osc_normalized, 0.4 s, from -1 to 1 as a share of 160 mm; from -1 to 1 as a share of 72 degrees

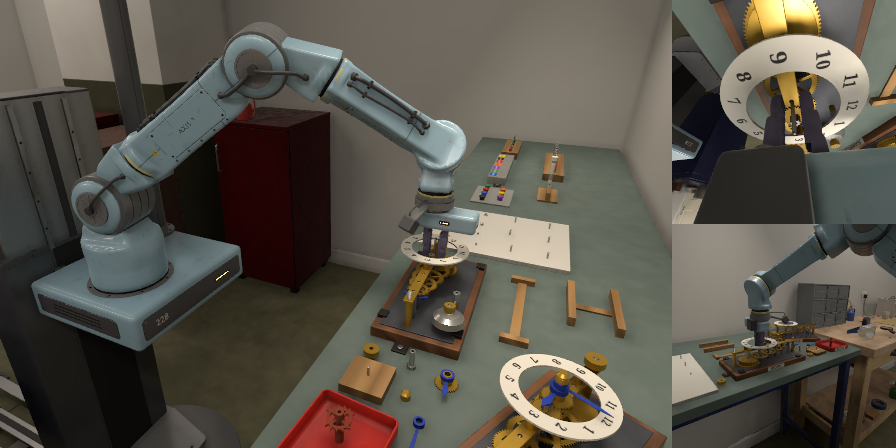R 636 197 83, 1 -1 -100, 100 -1 1, 16. Base. Camera 781 -530 461, -39 83 -41, 91 42 0

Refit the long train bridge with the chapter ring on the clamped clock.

[0.003, 0.002, -0.008, 0.001, -0.002, 0.001, 0.15, 0.000, 0.000, 0.000]
